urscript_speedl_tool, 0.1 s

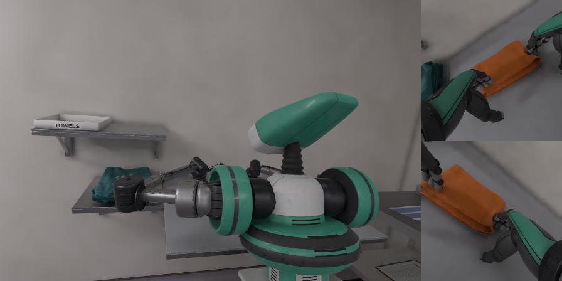R 178 510 1105, -7 99 -12, -28 9 96, 75, tips 14 2 124, 21 91 126, 4 92 126, -13 92 122, -28 94 108. L 12 484 1044, 20 98 -1, 16 -5 -99, 75, tips 15 -2 124, 21 -92 126, 4 -92 126, -12 -93 121, -28 -94 108. Base. Camera 1354, 2 19 98, 100 -9 0

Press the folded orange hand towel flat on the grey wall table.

speedl(in_tool([0.000, 0.000, 0.000, 0.00, 0.00, 0.00]), a=5) # right
rq_move(56) # right
set_thumb([0.000, 0.000, 0.000]) # right
set_index([0.001, 0.008, -0.011]) # right
set_middle([0.000, 0.000, 0.000]) # right
set_ring([0.000, 0.000, 0.000]) # right
set_little([0.000, 0.000, 0.000]) # right
speedl(in_tool([0.016, 0.041, 0.016, 0.00, 0.00, 0.00]), a=5) # left
rq_move(55) # left
set_thumb([0.000, 0.000, 0.000]) # left
set_index([0.000, 0.000, 0.000]) # left
set_middle([0.000, 0.000, 0.000]) # left
set_ring([0.000, 0.000, 0.000]) # left
set_little([0.000, 0.000, 0.000]) # left
set_base([0.000, 0.000, 0.00])
